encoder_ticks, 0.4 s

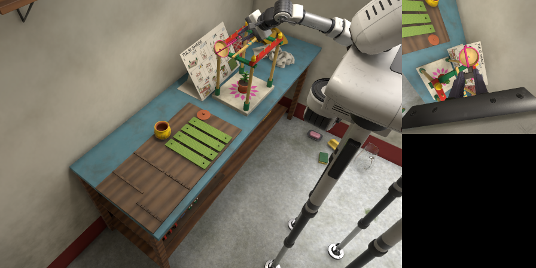R joints 95 102 -58 123 -88 73 -51, 685 -180 492, 70 -3 -71, 71 -3 70, 21. Torso joints 687. Base. Camera 155 854 1189, 38 -52 -76, -81 -59 -1
3129,3214,1384,3449,1043,2877,1464,21,687,0,0,2048

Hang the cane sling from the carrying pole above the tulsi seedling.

3198,3141,1411,3335,1071,2873,1256,0,687,0,0,2048
